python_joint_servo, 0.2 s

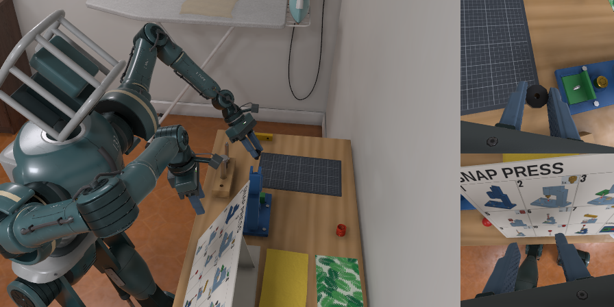R joints 123 4 -97 110 -76 70 -100, 325 91 306, 23 15 -96, 42 -91 -4, 45. L joints 44 117 -86 109 -28 16 -66, 313 558 134, 63 -9 -77, -14 -99 1, 26. Torso joints 387. Base. Camera 743 -738 1173, -30 73 -61, 92 38 1
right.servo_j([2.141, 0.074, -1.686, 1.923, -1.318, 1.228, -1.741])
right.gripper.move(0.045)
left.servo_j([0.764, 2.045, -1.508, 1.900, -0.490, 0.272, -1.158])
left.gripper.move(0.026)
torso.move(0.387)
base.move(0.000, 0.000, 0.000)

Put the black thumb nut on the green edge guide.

left.servo_j([0.880, 1.983, -1.545, 1.816, -0.517, 0.491, -1.330])
left.gripper.move(0.000)
